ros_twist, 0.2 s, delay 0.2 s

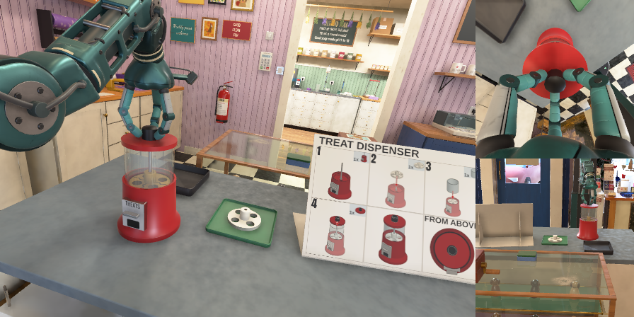R 646 66 246, 0 0 -100, -94 -33 0, 32, tips 0 -24 152, 22 13 152, -21 12 152. Base. Camera 184 -288 410, 90 28 -35, 34 -93 12

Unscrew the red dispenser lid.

twist: {linear: {x: -0.001, y: -0.005, z: -0.001}, angular: {x: -0.05, y: 0.01, z: 1.59}}
gripper: {position: 0.015}
thumb: {thumb_x: 0.000, thumb_y: 0.008, thumb_z: -0.001}
index: {index_x: -0.013, index_y: -0.007, index_z: -0.005}
middle: {middle_x: 0.009, middle_y: -0.002, middle_z: -0.006}
cmd_vel: {linear: {x: 0.000, y: 0.000}, angular: {z: 0.00}}
